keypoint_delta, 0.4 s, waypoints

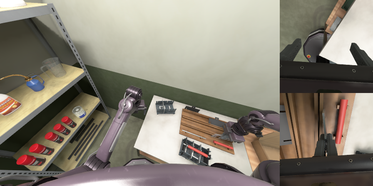R 570 681 192, 0 100 0, -24 0 -97, 3. L -30 569 310, 0 100 0, 100 0 6, 110. Base. Camera 1452, 0 76 65, 100 0 0

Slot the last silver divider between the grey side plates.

R455444536496499496504499504 L499500499501500501501500501 B500500500
